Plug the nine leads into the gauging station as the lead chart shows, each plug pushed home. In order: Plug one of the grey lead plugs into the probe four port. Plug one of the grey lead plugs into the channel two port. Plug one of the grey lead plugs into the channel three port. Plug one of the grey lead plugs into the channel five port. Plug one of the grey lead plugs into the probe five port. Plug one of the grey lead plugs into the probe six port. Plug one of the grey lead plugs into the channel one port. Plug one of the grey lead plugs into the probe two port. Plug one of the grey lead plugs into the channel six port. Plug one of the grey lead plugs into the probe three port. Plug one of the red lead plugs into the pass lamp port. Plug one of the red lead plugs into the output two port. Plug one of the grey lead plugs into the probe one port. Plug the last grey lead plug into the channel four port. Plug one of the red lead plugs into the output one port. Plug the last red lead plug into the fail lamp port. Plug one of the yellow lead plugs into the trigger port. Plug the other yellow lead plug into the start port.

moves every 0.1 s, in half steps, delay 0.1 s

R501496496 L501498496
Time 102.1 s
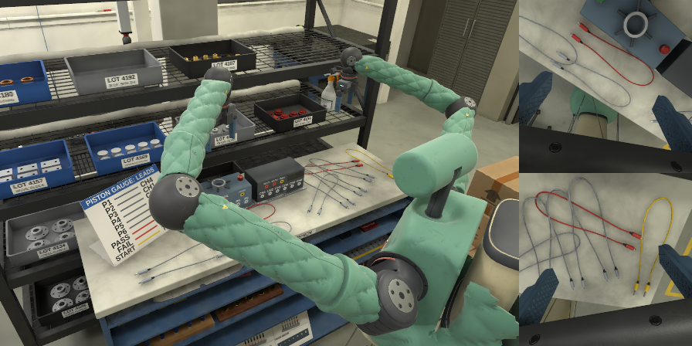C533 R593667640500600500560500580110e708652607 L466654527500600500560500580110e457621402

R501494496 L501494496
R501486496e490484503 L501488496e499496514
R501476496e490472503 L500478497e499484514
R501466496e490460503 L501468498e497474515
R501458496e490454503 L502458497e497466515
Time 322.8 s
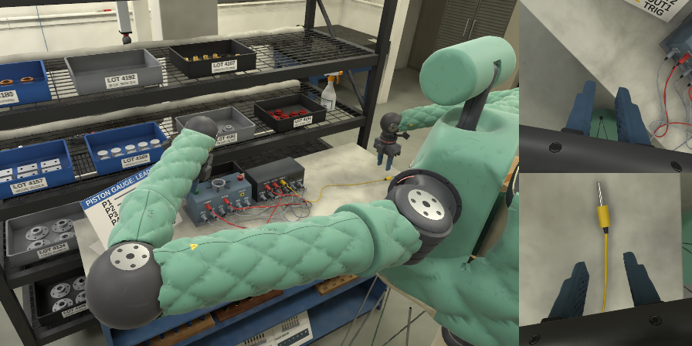C533 R640721603507600503548500412039e753626575 L448664469477597512545500589023e453606337

R516532506e495500506
R504516498500500500500
R501504496
hold
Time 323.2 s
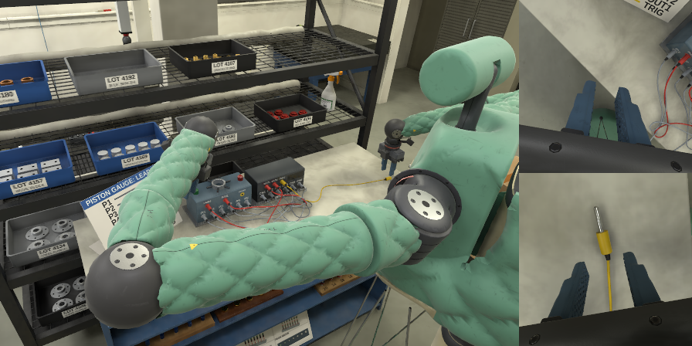C533 R645728605507600503544500410039e755625574 L448665469477597511545500589023e453606337

hold
hold
hold
R497496497
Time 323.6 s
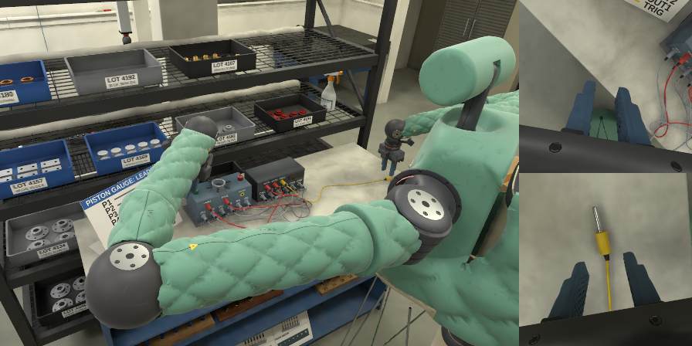C533 R645728604506600503544500410039e755625573 L448664469477597512545500589023e453606337

R495496496
hold
hold
R503498497501500498488
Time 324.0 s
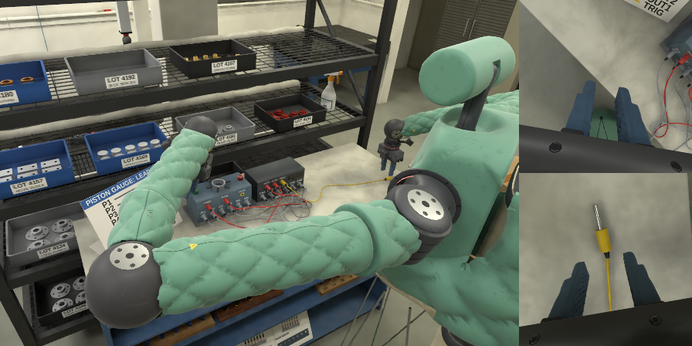C533 R645728604507600503544500410039e754625574 L448664469477597512545500589023e453606337

R506506499506500489500
R510518500512500479500
R513530503516500471500
R513534503516500471500
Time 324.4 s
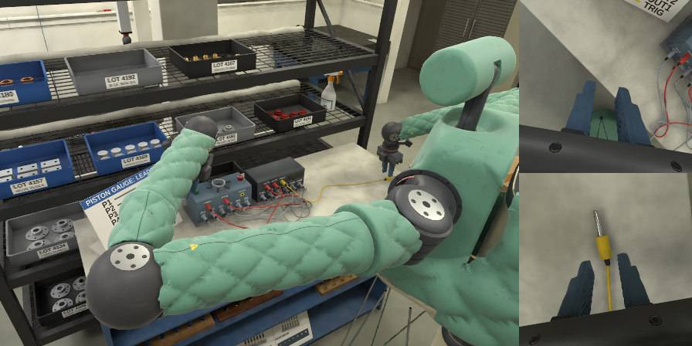C533 R646731605516598508544501410027e751625578 L448664469477597512545500589023e453606337

R512530502512500476500
R509520502507500485500
R507512501504500493500
R507504498
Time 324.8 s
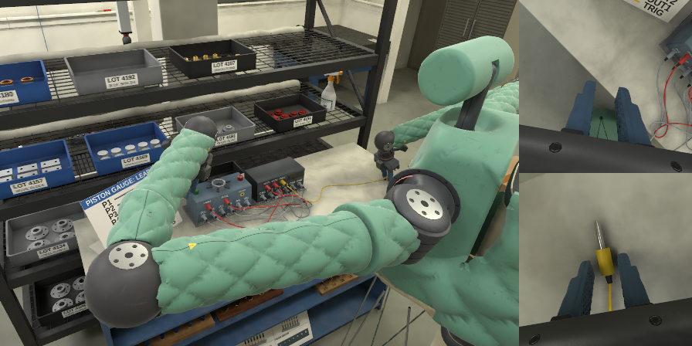C533 R648738606530594515544500410027e742626587 L448665469477597511545500589023e453606337

hold
hold
R498498499500500500473
hold
